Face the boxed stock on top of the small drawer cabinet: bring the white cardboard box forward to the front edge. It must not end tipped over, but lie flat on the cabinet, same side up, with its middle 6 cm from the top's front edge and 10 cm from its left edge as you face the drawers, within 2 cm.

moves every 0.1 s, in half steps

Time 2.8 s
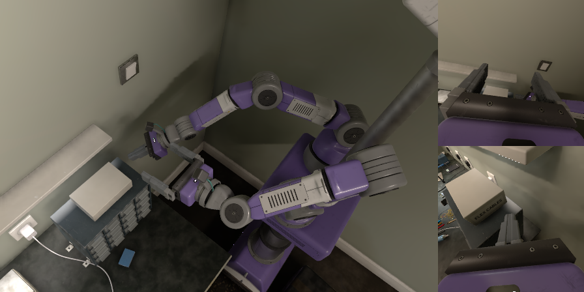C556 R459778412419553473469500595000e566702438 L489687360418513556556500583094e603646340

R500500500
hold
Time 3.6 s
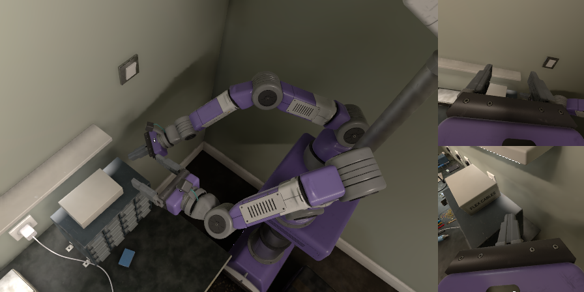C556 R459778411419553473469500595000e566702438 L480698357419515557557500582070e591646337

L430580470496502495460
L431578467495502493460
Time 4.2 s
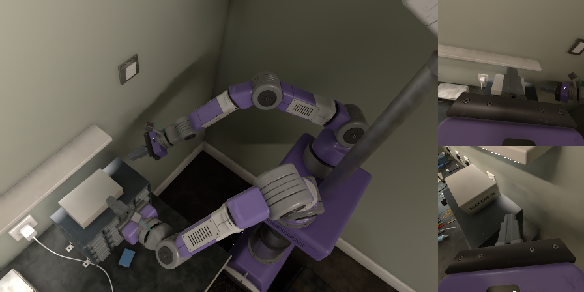C556 R459778411419553473469500595000e566702438 L456724346423524559561501579000e556657331

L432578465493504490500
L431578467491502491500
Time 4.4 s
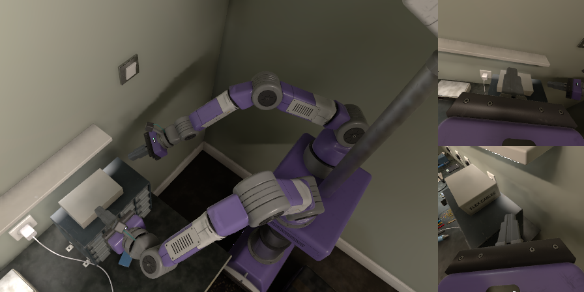C556 R459778411419553473469500595000e566702438 L449733342425529560562501578000e546664329

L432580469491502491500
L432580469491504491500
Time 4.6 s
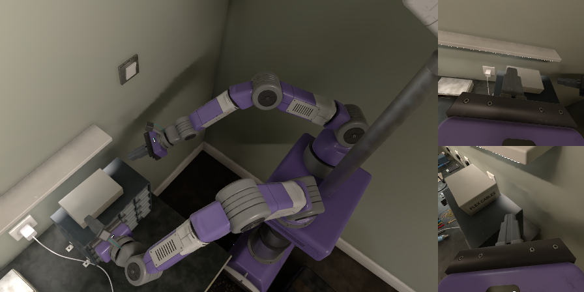C556 R459778411419553473469500595000e566702438 L441742338427533560564501577000e538672328

L431582472491504489500
R500500496500502500500 L432584475491504489500
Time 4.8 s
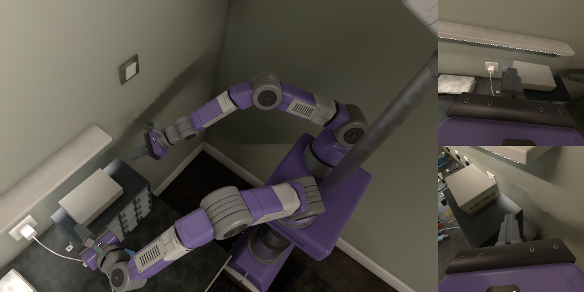C556 R459778411419553473469500595000e566702438 L434751335430539560565501576000e530681327

R496500476500504500500 L432584480491504489500
R493502449500506500500 L434584485491504489500
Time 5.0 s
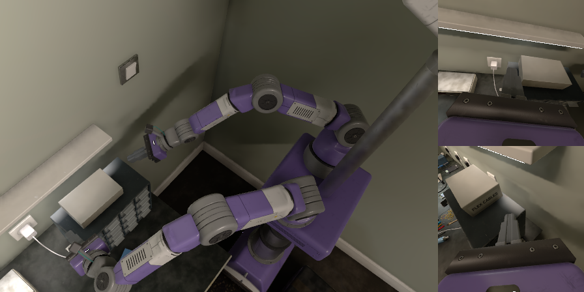C556 R458778408419553475470500596000e565702435 L426761333433544560567500574000e524693327

R489504431500508500500 L443582499489504490500
R487502425501510502500e502512390 L456574513491504491500
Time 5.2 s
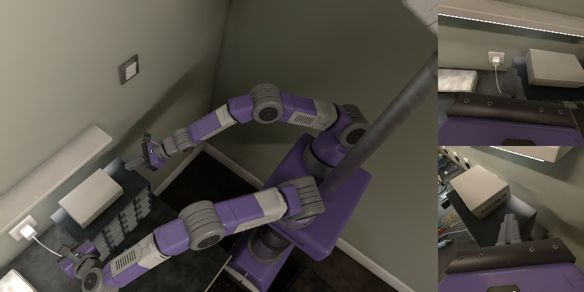C556 R457779400418553477474500596000e565703425 L421770334437549560569500572000e519705328

R487500436501510502500e503520398 L471556528492502492500
R485498447501508502500e505524428 L484540533493500494500
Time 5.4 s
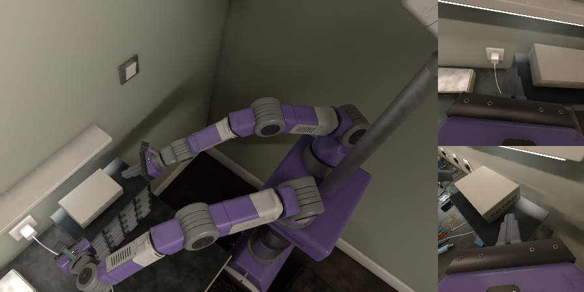C556 R456778393417552480477500597000e566705414 L418776337439552559570500572000e517713330

R486500464500506500500e503524457 L494522531496500495500
R490502478e503518472 L500512524
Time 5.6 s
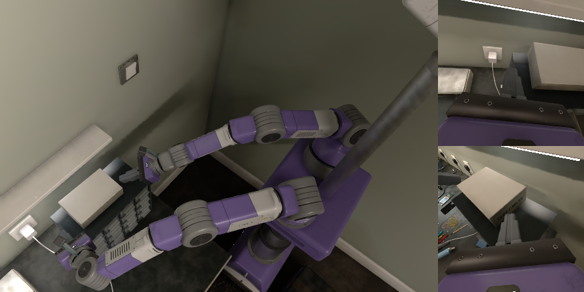C556 R454778389417552482479500598000e566707409 L418778340440554559570500571000e516715332

R495500489e502508486 L501506513497500499500
Re500502496
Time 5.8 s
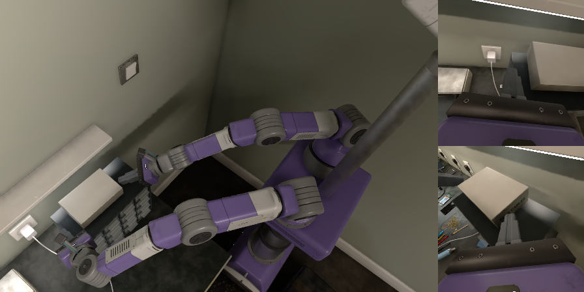C556 R454778388417552482479500598000e566708407 L418779341440555559570500572000e515714332

hold
hold
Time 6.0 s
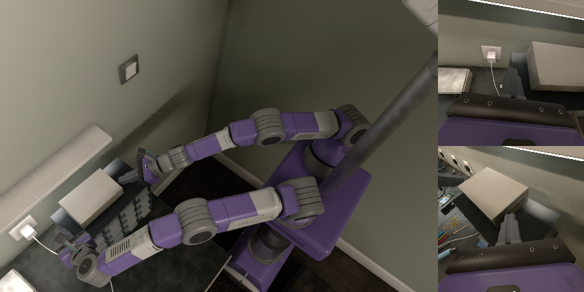C556 R454778388417552482479500598000e566708407 L418778341440555558570500572000e515714333

R498500501 L501498502
R497500497 L506498513
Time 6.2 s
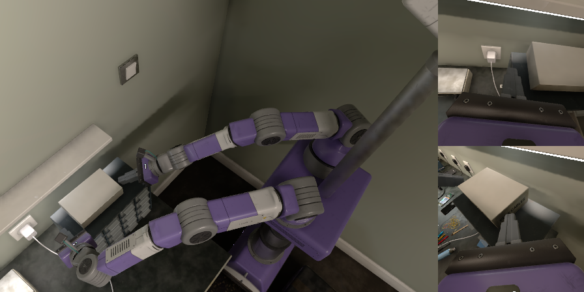C556 R454778388417552482479500598000e566708407 L418778342440555558570500572000e515713333

L511498526
L510498528
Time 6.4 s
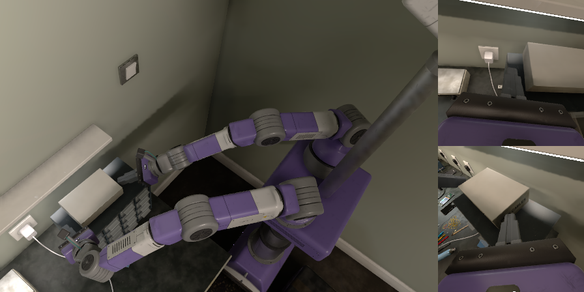C556 R454778388417552482479500598000e566709407 L419778345440555558570500572000e516710334

R503500501 L509500525
L505500517
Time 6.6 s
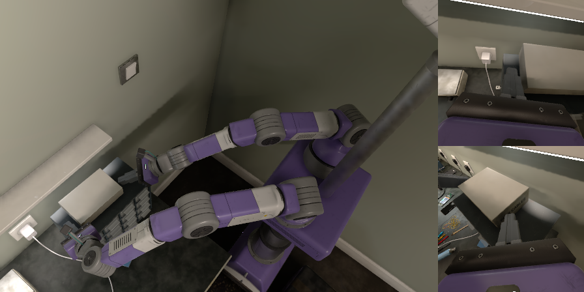C556 R454778388417552482479500598000e566709407 L420778348440555558570500572000e516708335

R500500500 L504500514
L503500507
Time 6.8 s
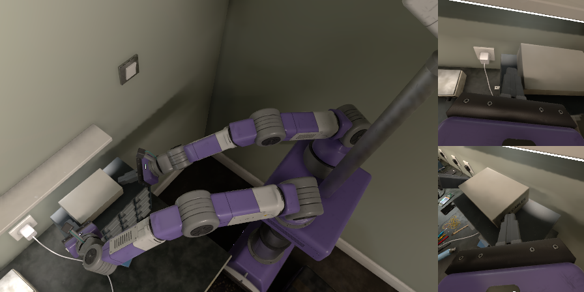C556 R454778388417552482479500598000e566709407 L420778349440555559570500571000e516707335

R497500499 L502500505
R496500495 L504500505
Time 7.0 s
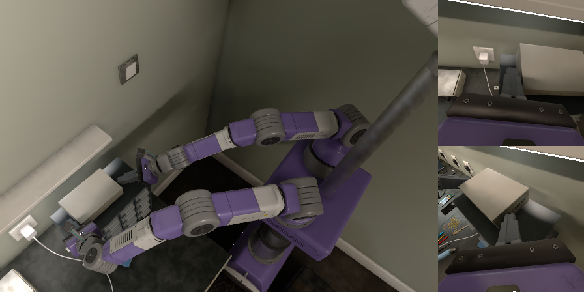C556 R453778388417552482479500598000e566709407 L421778349440555558570500572000e516706335

R497500493 L504500505
R499500487 L507500497
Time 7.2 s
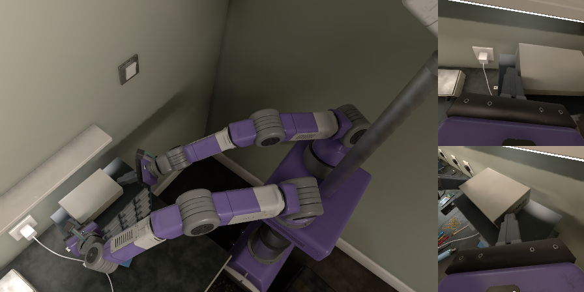C556 R453778387417552482479500598000e566709407 L421778350440555558570500572000e516705336

R501500478 L513500490
R501500469 L517500479
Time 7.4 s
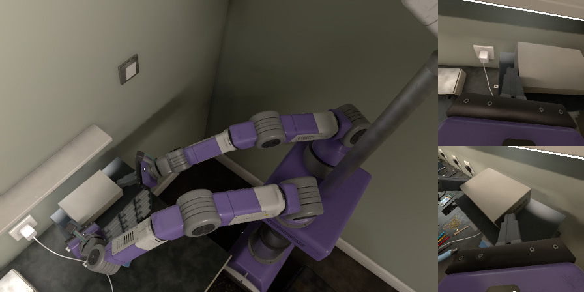C556 R453778385417552482479500598000e566710406 L423778348440555558570500572000e517704335

R503500462 L521500478
R506500460 L520500476
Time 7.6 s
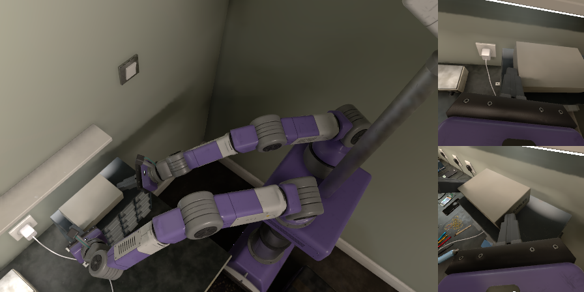C556 R454778381417552483479500598000e567711403 L425778344439555558569501572000e517703333

R507500462 L515500480
R506500469 L511502486
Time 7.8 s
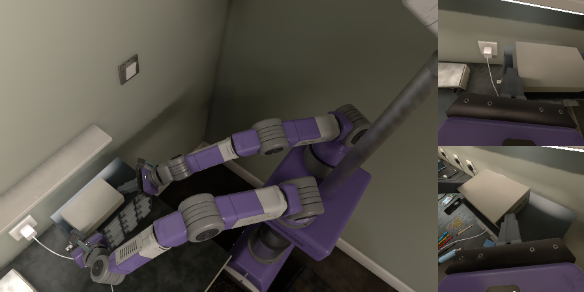C556 R455778378417552483479500598000e568711400 L426778341439555558569501572000e518703331

R503500477 L510502493
R500500485
